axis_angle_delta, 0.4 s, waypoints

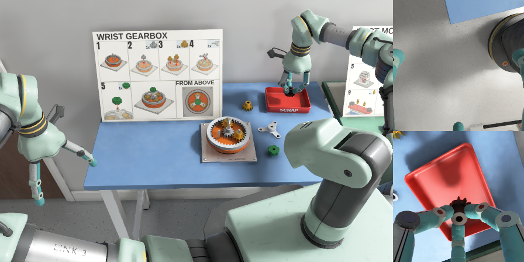R 601 -317 71, 0 0 -100, 22 -98 0, 16, tips 0 -16 146, 15 8 146, -13 7 146. L 398 445 177, 0 0 -100, 0 -100 0, 142, tips 0 82 147, 71 -41 147, -71 -41 147. Camera -145 262 803, 65 -20 -73, -31 -95 -1

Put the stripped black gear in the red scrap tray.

right position: 0.0 0.0 -2.9; rotation: 0.97 -0.25 -0.03 0.5; gripper: 0.1; thumb: 0.1 0.8 -0.4; index: -1.1 -0.7 -0.6; middle: 1.0 -0.4 -0.5
left position: 0.0 0.0 0.0
